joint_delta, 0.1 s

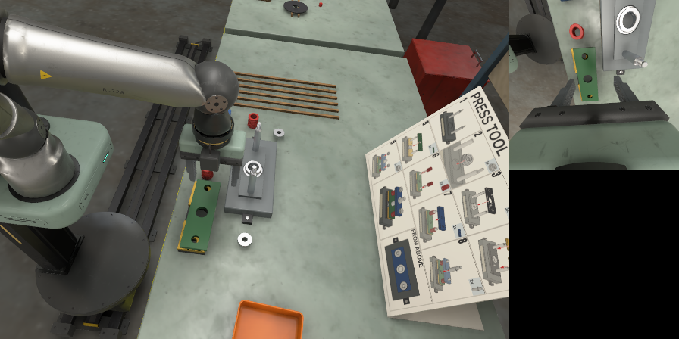R joints 67 29 77 103 -30 72 -72, 491 -69 119, 0 0 -100, 100 0 0, 73. Torso joints 405. Base. Camera 558 -449 649, 2 61 -79, 99 9 9

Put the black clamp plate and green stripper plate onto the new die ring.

R514501498519495483495500 B500500500
